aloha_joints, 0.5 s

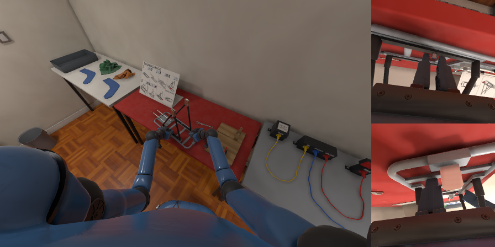R joints -18 19 70 32 -57 -49, 615 59 24, 38 59 -71, -84 55 0, 0. L joints 8 4 92 27 -55 -37, 610 209 37, 69 -27 -67, 37 93 0, 16. Torso joints 645. Base. Camera 101 12 805, 61 10 -78, 17 -99 0
[0.145, 0.070, 1.604, 0.467, -0.965, -0.650, 0.17, -0.308, 0.340, 1.229, 0.561, -0.996, -0.854, 0.00, 0.645, 0.000, 0.000, 0.000]

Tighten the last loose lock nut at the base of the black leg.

[-0.035, 0.028, 1.650, -0.079, -0.843, 0.111, 0.00, -0.310, 0.347, 1.204, 0.559, -0.987, -0.857, 0.00, 0.645, 0.000, 0.000, 0.000]
